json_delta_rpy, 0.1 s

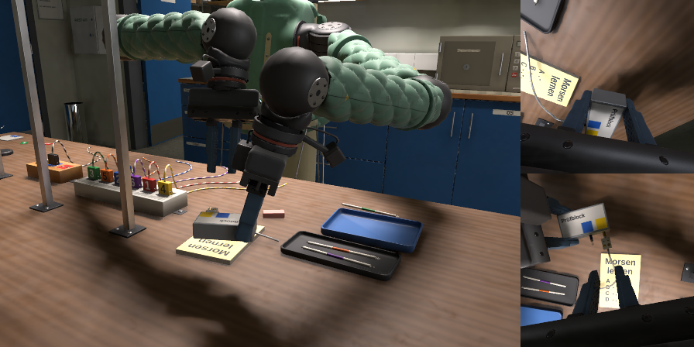R 922 322 159, 29 7 -95, 29 -96 1, 22. L 995 403 100, 10 -28 -96, 95 30 1, 44. Camera 1496 660 347, -87 -41 -29, -43 90 0

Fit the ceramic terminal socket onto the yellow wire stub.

{"right": {"position": {"x": -4.8, "y": -1.3, "z": 7.2}}, "left": {"position": {"x": 17.2, "y": -1.0, "z": -10.4}, "rotation": {"roll": 0.2, "pitch": -0.3, "yaw": 0.0}, "grip": 0.31}}
